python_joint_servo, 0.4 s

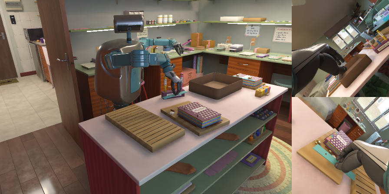R joints 117 37 -107 124 64 -97 123, 493 -184 918, 1 0 -100, 80 -60 1, 8, tips 15 35 123, 21 57 125, 4 60 125. L joints 93 110 -85 84 -7 74 90, 386 515 1038, 45 -50 -74, -49 56 -67, 14, tips 15 -32 124, 21 -61 126, 4 -61 125. Torso joints 217. Base. Camera 735 -1372 1385, -32 87 -38, 94 34 -3
right.servo_j([2.035, 0.649, -1.863, 2.166, 1.115, -1.701, 2.146])
right.gripper.move(0.008)
right.move_thumb(0.015, 0.035, 0.123)
right.move_index(0.021, 0.057, 0.125)
right.move_middle(0.004, 0.060, 0.125)
left.servo_j([1.623, 1.914, -1.489, 1.466, -0.123, 1.285, 1.562])
left.gripper.move(0.014)
left.move_thumb(0.015, -0.032, 0.124)
left.move_index(0.021, -0.061, 0.126)
left.move_middle(0.004, -0.061, 0.125)
torso.move(0.217)
base.move(0.000, 0.000, 0.000)

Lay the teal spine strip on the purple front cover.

right.servo_j([2.060, 0.812, -1.870, 2.185, 1.029, -1.510, 1.801])
right.gripper.move(0.006)
right.move_thumb(0.015, 0.036, 0.122)
right.move_index(0.021, 0.057, 0.124)
right.move_middle(0.004, 0.059, 0.124)
left.servo_j([1.623, 1.914, -1.488, 1.466, -0.124, 1.285, 1.563])
left.move_index(0.021, -0.062, 0.125)
